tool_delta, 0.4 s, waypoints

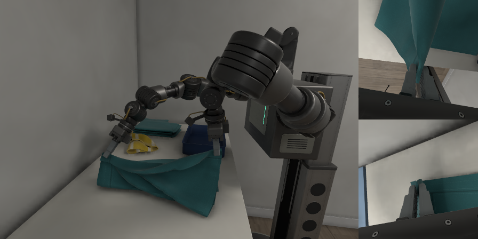R -279 379 790, -50 78 -37, 1 44 90, 6. L 142 309 701, 16 97 17, 12 -19 98, 10. Base. Camera 503, 1 27 96, 100 -3 0

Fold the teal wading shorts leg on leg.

R502527496501497501499 L504552526505497499496 B500500500
